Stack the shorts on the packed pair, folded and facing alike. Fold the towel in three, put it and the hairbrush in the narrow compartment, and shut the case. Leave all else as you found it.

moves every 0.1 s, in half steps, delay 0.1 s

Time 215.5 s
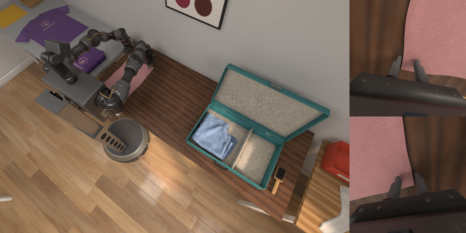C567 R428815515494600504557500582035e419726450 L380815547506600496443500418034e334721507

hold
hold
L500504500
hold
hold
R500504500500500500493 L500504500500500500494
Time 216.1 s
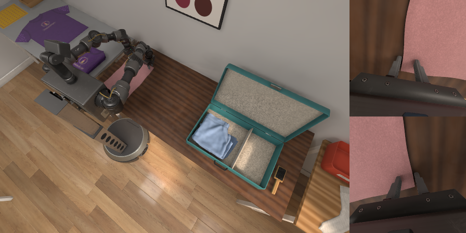C567 R428815515494600505557499582035e419727450 L380815547506600496443500418034e335722506

hold
hold
hold
hold
R501502502
R501502502500500500493 L500504500500500500494
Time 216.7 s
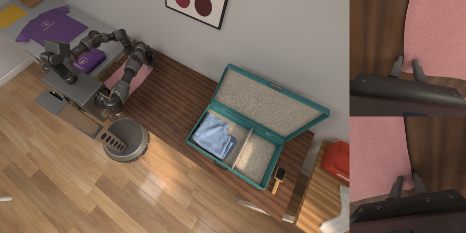C567 R428815514494600505557500582028e418727450 L380815546506600496443500418028e335722506

hold
hold
hold
R501504502500500500495 L501504502500500500494
hold
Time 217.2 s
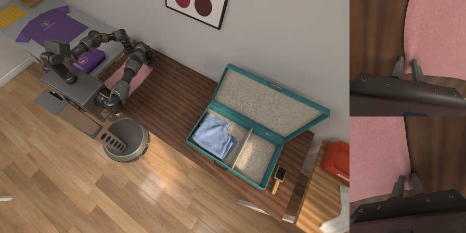C567 R428815514494600504557500582017e418727450 L379815546506600496443500418016e335722506

hold
hold
R501502502500500500494 L500504500500500500494
hold
hold
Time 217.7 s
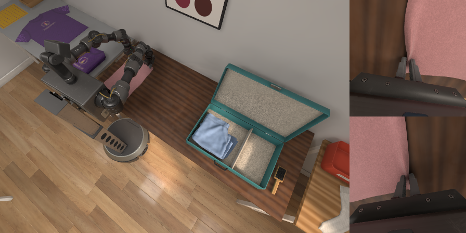C567 R428815515494600504557500582011e418727450 L380815546506600496443500418010e335722506

hold
R501504502500500500497 L501504502500500500497
R501504502499500498497
R501502502500498500497
hold
R503502501502500499503
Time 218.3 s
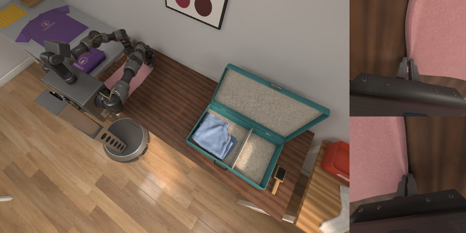C567 R428815515494600504557500582004e418727450 L380815546506600496443500418006e335722506

hold
R501502502500500500495
hold
hold
hold
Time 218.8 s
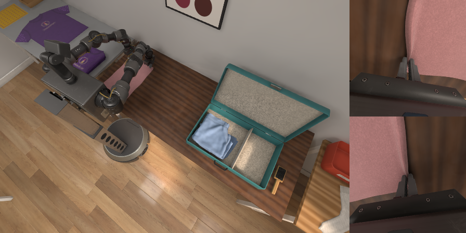C567 R428815515494600504557500582004e418727450 L380815546506600496443500418006e335722506

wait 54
R501494497502500499500 L497494499502500499500
R500482496502502496500 L495482496505500497500
R497464490504502495500 L495464491507500496500
R489452486508500493500 L492452486509500495500
R486446481510500494500 L489446481509500492500
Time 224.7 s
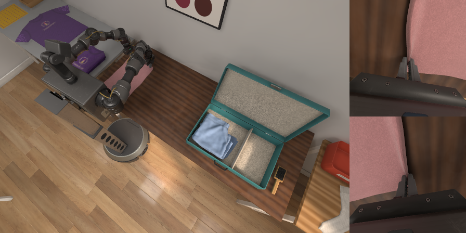C567 R428812514496600506558497582004e423722450 L379812546507600498443503418006e329718510

R484448474510500494500e569438475 L484448474511500491500
R480450470512500493500e562442472 L481450469511500491500
R477454465511500491500e553450472 L477454465511500491500
R473458460511502491500e543456474 L473458460511498491500
R474462457512502493500 L471462457512498493500
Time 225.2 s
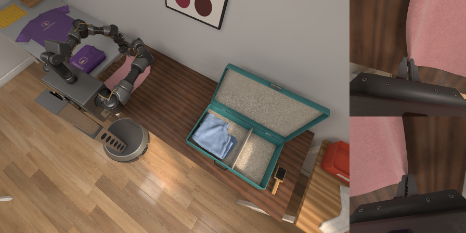C567 R423799507503599516557485581004e441707443 L375800539514599508444515419006e311707517

R470470455512500493500 L470470455512500493500
R470476455512500493500 L472476454511500491500
R469480453511500491500 L470480455511500491500
R470484450511502491500 L466484452512498493500
R467488450513502490500 L467488450512498493500e466486502
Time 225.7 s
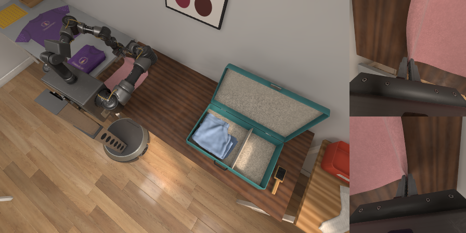C567 R415791495511596528556471578004e448698438 L367791527522595520447529421006e295701519

R467492450513502490500 L469490449513500490500e477492500
R468498451511500491500 L470496450511500491500e479496501
R468504451511500491500 L468506451512500493500
R469514453511500491500e465496519 L468516451510498494500
R469522453511502491500e450492526 L469522453510498494495
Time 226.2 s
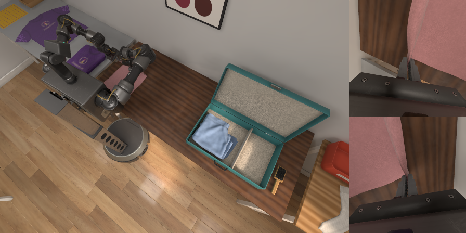C567 R407790482518591538554459573004e443696441 L359791514529591531450542424006e291701519

R471526452509502492500e436490529 L471526452511500491500
R472528454511502491500e431502533 L472528454512500493500
R473532456509500492500e433522532 L471534457510498494500
R475536459509500492500e425528531 L476536461509498495500
R477542462509500492500e405524532 L477542462509500495500
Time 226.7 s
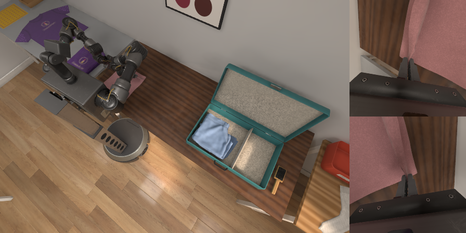C567 R401797472524586545552450569004e430697447 L352797504534586539454551427004e296706519

R478544464509502492500e398524529 L478544464509500495500
R479542469507502496500e416534520 L479544469509500495500
R481542472505502497500 L481542472e585528479
R487534478 L488534479503500498500e574514479
R491528485 L492526486e552508482
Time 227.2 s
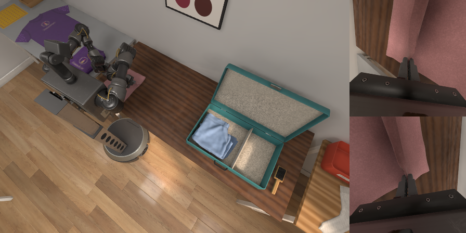C567 R395807464528582550550443565004e409705452 L347807495537582544456557431004e312716517

R495516491 L495514491
L496506498
hold
hold
hold
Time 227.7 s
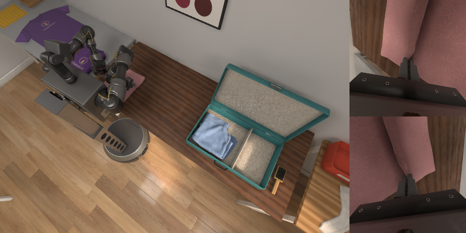C567 R394811462528582550550443565004e405710453 L346811493538581544456558431004e319717514

R502498499497498502510 L501500502497500502510
R502498499491498505511 L502498503492500507511
R501498502487498510500 L500498504487500510500
R501498502484498512516 L501498502483500510522
R503498501481498514500 L502498499479502512500
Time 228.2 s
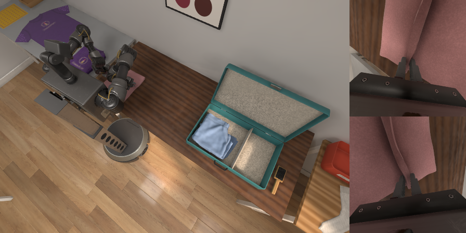C567 R394811462524586545552449569022e416707451 L346811494533586539454551427022e305717518

R502498499479498515510 L503498498478502513510
R498500497477498516500 L501498497477502516500
R496502498477498516500 L498500497477502516500
R495506496478498518500 L497504495476502515500
R494506494480498517500 L496508493476502515500
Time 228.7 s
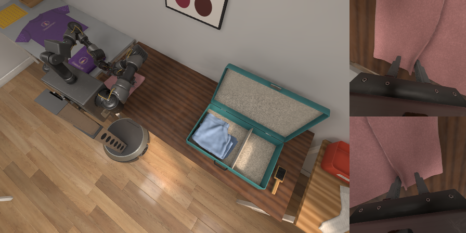C567 R394811461512595528556470578036e434706446 L346811493522595521447530420036e295713520

R496508493479498515500 L496508493477502516500
R495506491479498515500 L495506491479502515500
R491506485484498512500e520502490 L490504483486500511500
R484502474491498508500 L482502474491500505500
R473500463493500504500 L472502461495500503500
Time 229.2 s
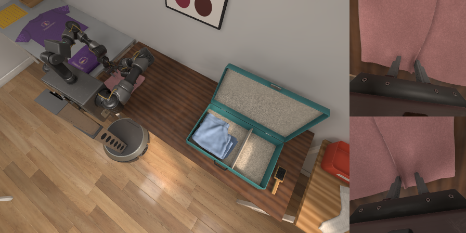C567 R393812459500599513557489581036e441707443 L344812491511599505444511418036e295713520

R468500454495500503500 L466500455495500503500
R468498454495500503500 L470498458493500504500
R473492460495500503500 L478492467493500504500
R480476470493500504500 L484476477494502506500
R484462477491498505500 L488460484494502506500e506460499
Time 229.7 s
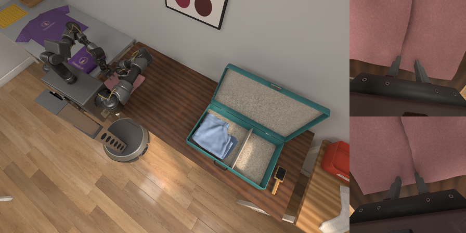C567 R386812449497600508557495582036e438708444 L338812481508600500444505417036e294714520

R491454485 L494454490e502452499
R496454493 L497456495497500502500
R501454497 L499456498
R502454499 L498454501
R502456499e505456490 L498456501
